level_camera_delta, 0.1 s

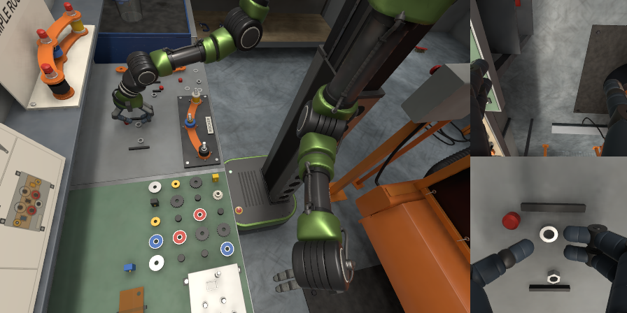R -289 679 550, 1 100 0, 95 -1 31, 30, tips 0 -24 130, 12 23 131, -12 23 131. L 255 606 30, -1 100 -9, 99 2 13, 126, tips 0 75 145, 12 -74 147, -12 -74 147. Base. Camera 702, 10 84 53, 99 -12 0

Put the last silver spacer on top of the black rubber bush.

R500520499500500500499t500500500i500500500m500500500 L500500500 B500500500
